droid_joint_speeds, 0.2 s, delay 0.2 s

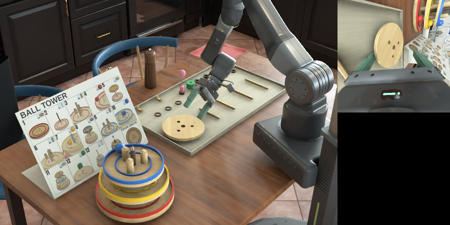R joints -14 58 96 68 61 120, 389 246 66, -28 77 -57, -20 54 82, 110. Torso joints 478. Base. Camera -1067 1063 1152, 75 -37 -55, -44 -90 -1

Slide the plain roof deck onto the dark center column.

[0.23, 0.24, -0.15, 0.10, 0.60, -0.19, 0.00, 0.000, 0.000, 0.000, 0.00]
